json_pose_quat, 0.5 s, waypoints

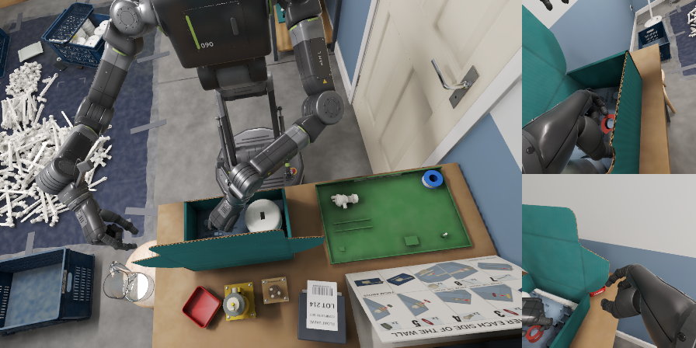R 569 -284 1060, 15 59 -79, 98 3 20, 5, tips 15 38 124, 21 80 126, 5 36 72, -9 33 67, -20 34 62. L 506 -75 873, -2 -2 -100, -58 82 0, 20, tips 17 -22 107, 17 -69 108, 6 -45 64, -10 -42 58, -22 -41 52. Base. Camera 790 110 1776, -43 -6 -90, 10 99 -11
{"right": {"position": [0.569, -0.284, 1.060], "rotation": [0.151, -0.637, -0.701, -0.283], "gripper": 0.005, "thumb": [0.015, 0.038, 0.124], "index": [0.021, 0.080, 0.126], "middle": [0.005, 0.036, 0.072], "ring": [-0.009, 0.033, 0.067], "little": [-0.020, 0.034, 0.062]}, "left": {"position": [0.506, -0.075, 0.873], "rotation": [0.012, 0.304, -0.953, 0.005], "gripper": 0.020, "thumb": [0.017, -0.022, 0.107], "index": [0.017, -0.069, 0.108], "middle": [0.006, -0.045, 0.064], "ring": [-0.010, -0.042, 0.058], "little": [-0.022, -0.041, 0.052]}, "base": [0.000, 0.000, 0.000]}

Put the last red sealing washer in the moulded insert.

{"right": {"rotation": [0.150, -0.637, -0.701, -0.283], "index": [0.022, 0.080, 0.126], "middle": [0.005, 0.035, 0.073], "ring": [-0.009, 0.032, 0.068], "little": [-0.018, 0.033, 0.063]}, "left": {"position": [0.505, -0.076, 0.861], "rotation": [0.016, 0.304, -0.953, 0.005], "gripper": 0.004, "thumb": [0.017, -0.025, 0.106], "index": [0.018, -0.064, 0.106], "ring": [-0.010, -0.041, 0.058], "little": [-0.021, -0.041, 0.052]}}
